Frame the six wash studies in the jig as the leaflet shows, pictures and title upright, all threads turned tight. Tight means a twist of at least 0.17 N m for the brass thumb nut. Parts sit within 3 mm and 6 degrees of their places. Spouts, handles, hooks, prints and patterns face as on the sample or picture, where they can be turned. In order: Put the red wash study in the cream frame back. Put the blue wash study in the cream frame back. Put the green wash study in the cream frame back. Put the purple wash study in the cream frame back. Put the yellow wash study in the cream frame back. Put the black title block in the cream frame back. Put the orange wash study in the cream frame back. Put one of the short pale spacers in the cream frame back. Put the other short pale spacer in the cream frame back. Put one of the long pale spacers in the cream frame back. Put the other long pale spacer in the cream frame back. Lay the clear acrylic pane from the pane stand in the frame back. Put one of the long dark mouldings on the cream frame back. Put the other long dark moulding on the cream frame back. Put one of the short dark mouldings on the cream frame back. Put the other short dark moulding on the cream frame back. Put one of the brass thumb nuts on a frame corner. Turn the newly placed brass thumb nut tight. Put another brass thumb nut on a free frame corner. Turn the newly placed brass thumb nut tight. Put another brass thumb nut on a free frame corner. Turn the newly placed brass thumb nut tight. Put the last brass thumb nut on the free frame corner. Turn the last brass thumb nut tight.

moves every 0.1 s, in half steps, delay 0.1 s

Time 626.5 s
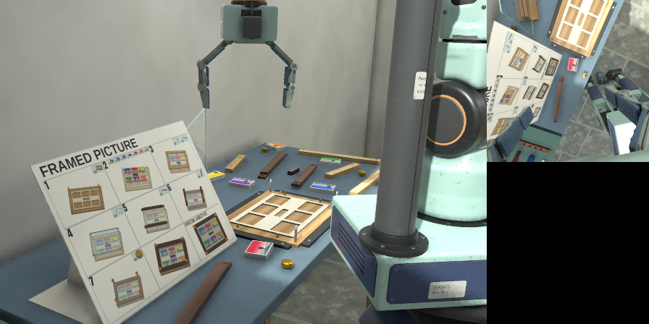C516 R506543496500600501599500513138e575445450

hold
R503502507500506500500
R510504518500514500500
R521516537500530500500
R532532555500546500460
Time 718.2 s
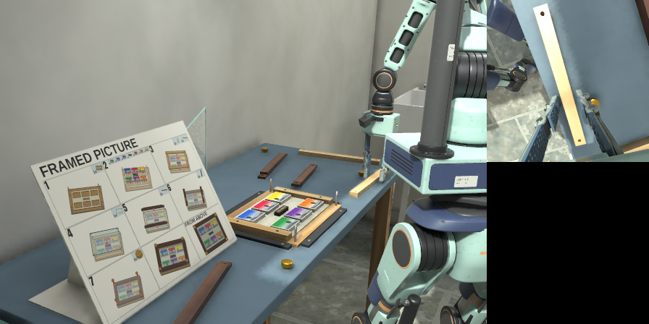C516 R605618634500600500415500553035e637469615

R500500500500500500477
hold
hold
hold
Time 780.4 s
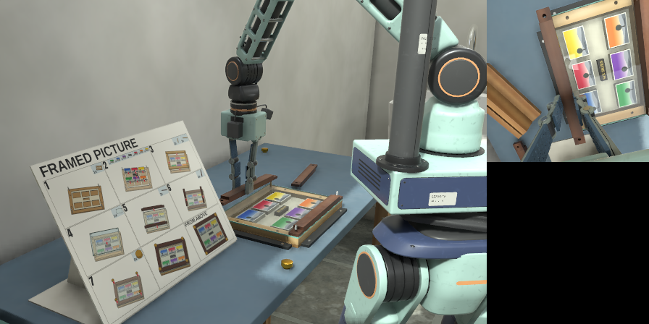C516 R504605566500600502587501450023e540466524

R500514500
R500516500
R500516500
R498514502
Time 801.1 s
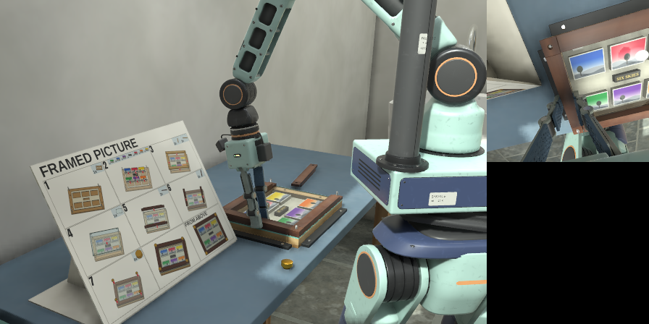C516 R514612532519598491548499588028e541466527

hold
hold
hold
hold
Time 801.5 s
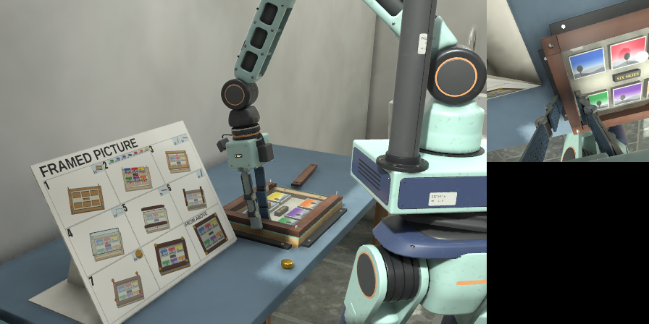C516 R514612532518598491548499588032e541466527

R502486502
R503470507500502500500
R509452524502510500500
R516444545504518501508
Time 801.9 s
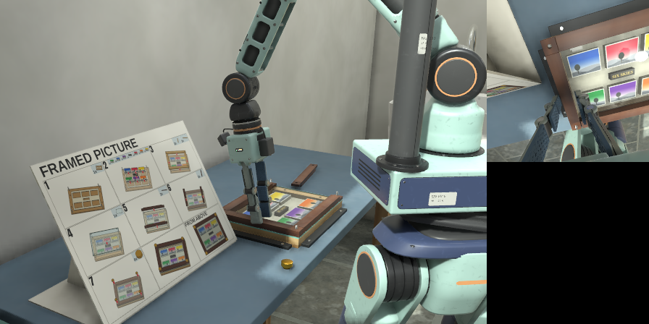C516 R515606534517598491551499586032e545462527

R525458577508530501500
R533482602508540501500
R539496617508544501500
R542500624510546501500
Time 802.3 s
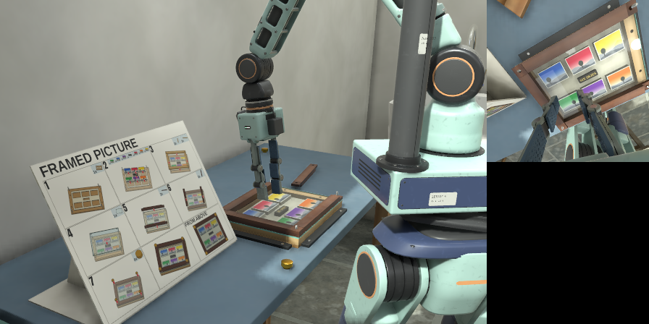C516 R522600554514599492573495569040e552458533

R545502622510546503500
R542502624510546503500
R542500626508546501500
R544502626508546501500
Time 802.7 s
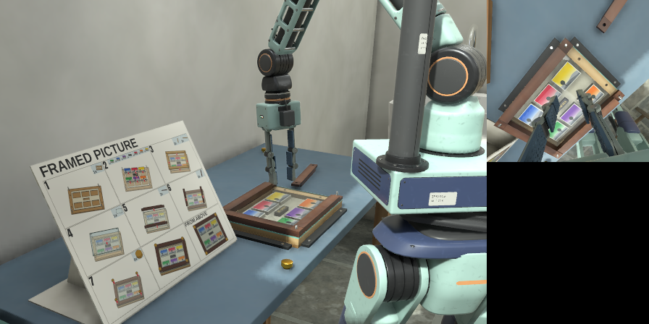C516 R532600582509599494592494539040e556460544

R544502626508546503500
R544502626507546505500
R544502626507546505500e510530552
R544502626507546505500
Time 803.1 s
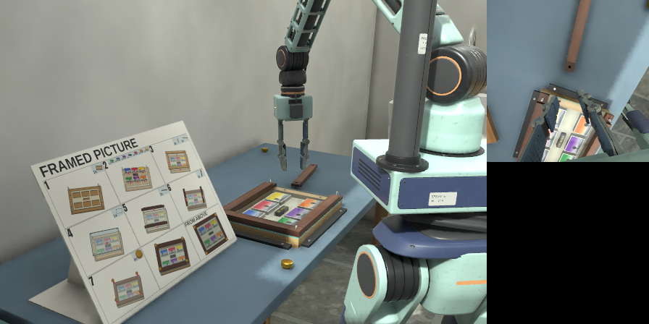C516 R542601609505600496600496504040e559466556

R541506621505546505500
R540514615505546505500
R533530594506538503500
R524542568504528503500
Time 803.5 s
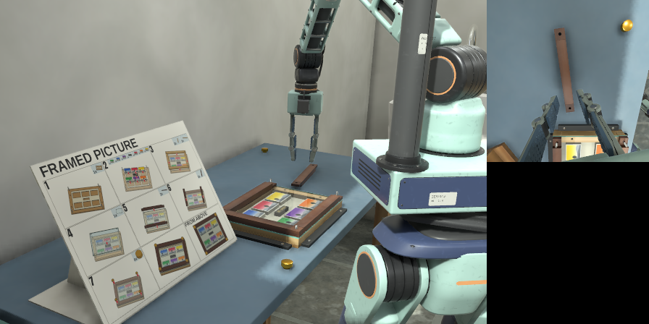C516 R551604633501600498596499472040e562476569

R514540539502516502500
R506528515502506502500
R500514502
R498504500
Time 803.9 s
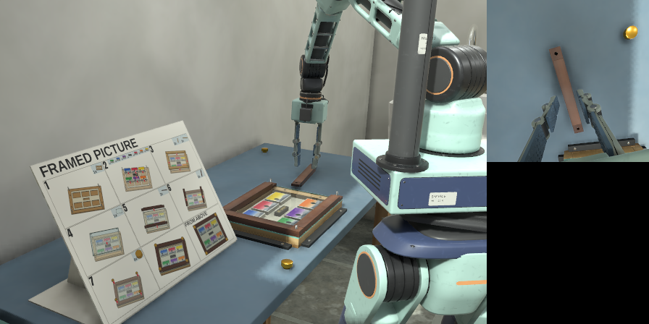C516 R553610639499600499593500464040e563482574

hold
hold
R500506498
R500514498502500498500
R502526498
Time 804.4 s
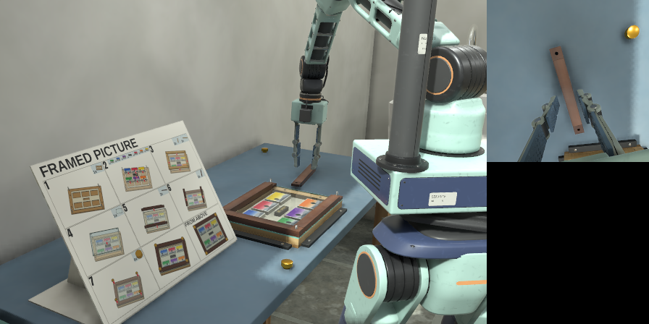C516 R553611639500600500593500464040e562483574

R500534498
R500528500
R500518500
R500508500
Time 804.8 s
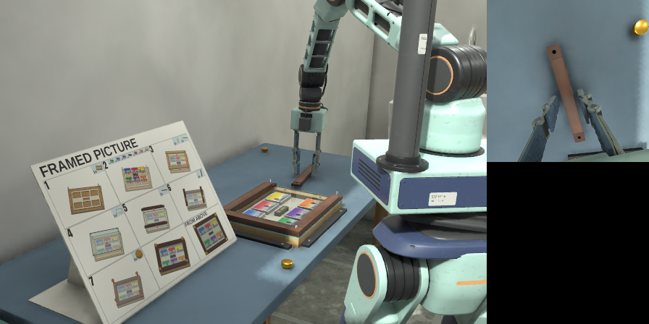C516 R553617638500600500593500464040e562486576

hold
hold
R500500500500500500472
hold
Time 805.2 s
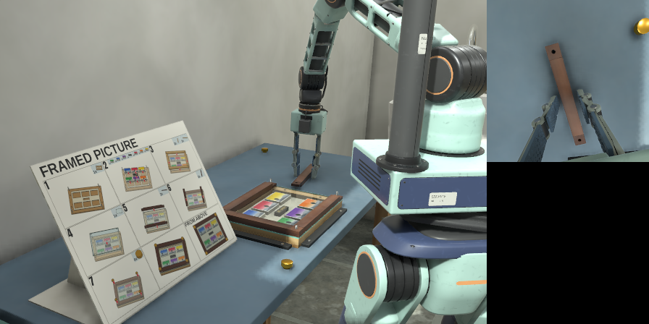C516 R553618638500600500593500464039e562487576

hold
hold
hold
hold
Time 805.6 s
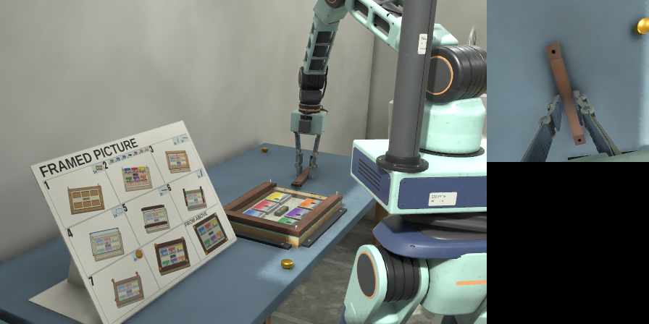C516 R553618638500600500593500464023e562487576

hold
hold
R500484500
R499464496500496500500
R497436479500482500500
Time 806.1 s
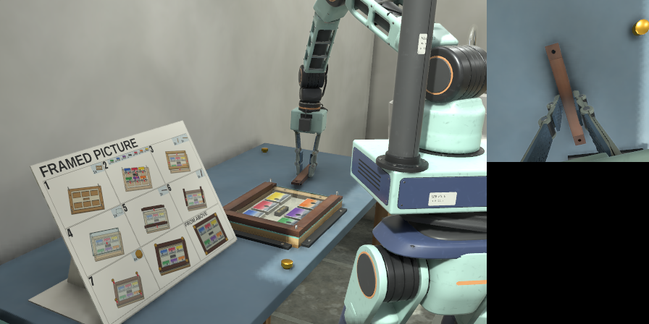C516 R553614638500600500594500465023e562484575

R494420459500464500500
R489430426500438500500
R483452398500416498500
R481478384500408498500
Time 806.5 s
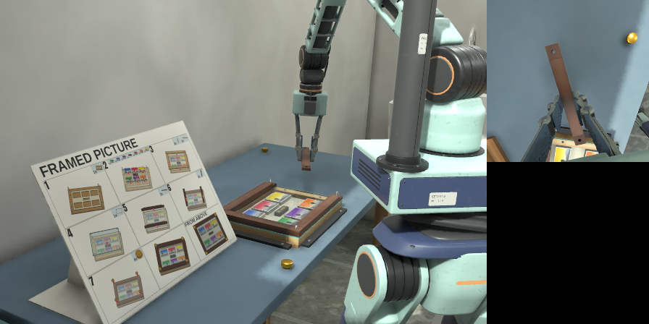C516 R551600623500600502600500508023e566467564

R480492376500402498500
R482500376500402498500
R483502386498408500500
R487514413498428500500
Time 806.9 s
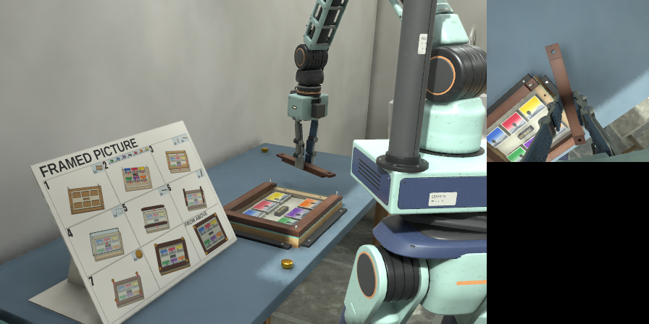C516 R546600597500600502570498572023e571457553

R491524438498448500500
R495526467498472500500
R498522488500490500500
hold
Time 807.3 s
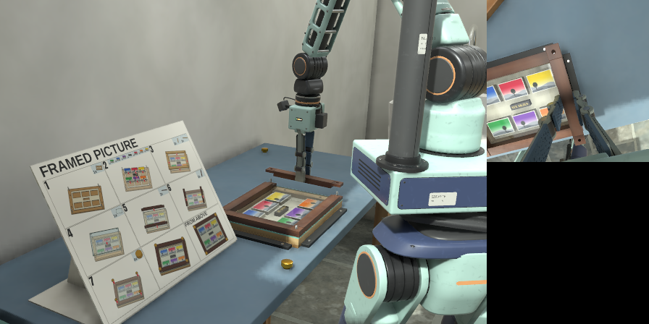C516 R545605588500600502549498587023e569458553

R500504500500500500500
hold
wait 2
R502502500498500500500
R502504500
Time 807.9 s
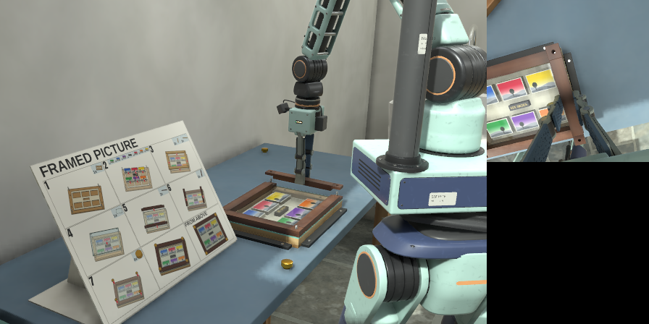C516 R545606588500600502548498587023e569458554

R502508500
R500510500
R500512500
R500512500
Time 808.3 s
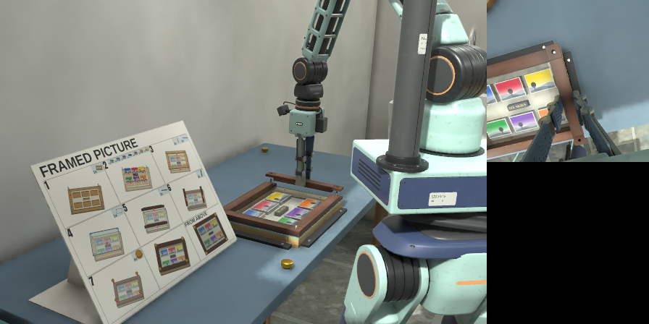C516 R545607588500600501548499587023e568460556

R500510500
R502508500
R502508500
R502510500
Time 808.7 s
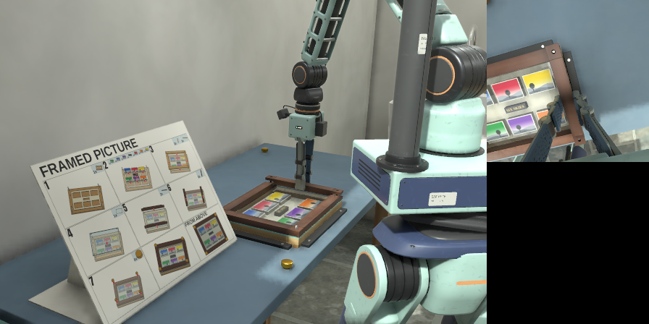C516 R545610588500600501549499587023e568461557

R502510500
R502510500
R502510500
hold
